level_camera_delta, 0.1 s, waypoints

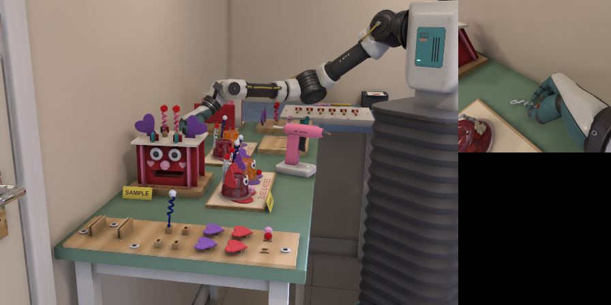R -124 403 1566, 1 86 -52, -100 -2 -5, 4, tips 16 31 122, 16 57 123, 6 43 73, -10 40 65, -21 39 59. Base. Camera 434, 0 27 96, 100 0 0

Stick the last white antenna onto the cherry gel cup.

R500518494501502499496t500502499i500500500r500500500l500500501 B500500501
